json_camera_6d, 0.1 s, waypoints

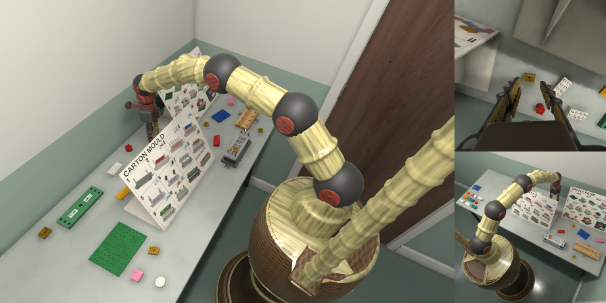R -344 -73 1225, -10 65 75, -3 75 -66, 47. Base. Camera 993, 11 -65 -75
{"arm": {"position": [-0.344, -0.073, 1.225], "rotation": [0.995, 0.089, 0.054, -0.032, 0.752, -0.659], "gripper": 0.047}, "base": [0.000, 0.000, 0.000]}

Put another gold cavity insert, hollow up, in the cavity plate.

{"arm": {"position": [-0.345, -0.055, 1.246], "rotation": [0.994, 0.092, 0.061, -0.030, 0.755, -0.655], "gripper": 0.047}, "base": [0.000, 0.000, 0.000]}
